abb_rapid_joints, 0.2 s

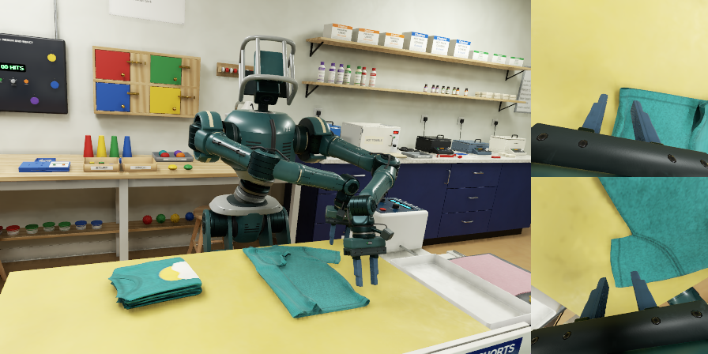R joints 83 -21 -102 68 -89 77 -65, 337 198 863, -7 2 -100, -44 -90 1, 36. L joints 80 28 -96 79 -114 66 -125, 593 130 860, 34 -1 -94, -5 -100 -1, 37. Torso joints 396. Base. Camera 1376 -528 1368, -90 37 -23, 37 93 8
T_ROB_R: MoveAbsJ [83.1,-20.8,-102.5,68.3,-88.5,76.9,-64.7], vmax, fine, tool0;
T_ROB_R: g_MoveTo 35.7;
T_ROB_L: MoveAbsJ [80.2,27.5,-96.2,79.5,-113.8,66.1,-124.7], vmax, fine, tool0;
T_ROB_L: g_MoveTo 37.2;
Set_torso [395.7];
Set_base [0.0,0.0,0.0];

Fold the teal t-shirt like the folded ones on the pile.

T_ROB_R: MoveAbsJ [82.5,-21.2,-102.8,67.4,-88.8,76.4,-64.9], vmax, fine, tool0;
T_ROB_L: MoveAbsJ [80.1,27.5,-96.2,79.4,-114.0,65.9,-124.6], vmax, fine, tool0;
Set_base [0.0,-0.1,0.0];
